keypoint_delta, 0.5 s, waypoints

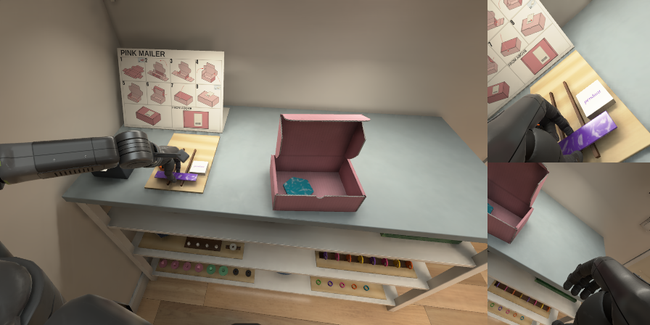R 443 360 130, 2 100 8, 22 -8 97, 44, tips 15 17 124, 21 77 126, 4 76 125, -12 77 122, -27 79 109. L -221 520 464, 0 100 0, -11 0 -99, 12, tips 15 -26 124, 15 -64 125, 6 -44 71, -10 -40 63, -21 -39 57. Base. Head 23 44. Camera 1411, -1 71 70, 100 1 0

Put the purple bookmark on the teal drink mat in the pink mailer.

R500500500499500495501499504t500500500m500500500r500500500l500500500 L500465499502501513499501489t502479494i503518494m500500494r500499494l500499496
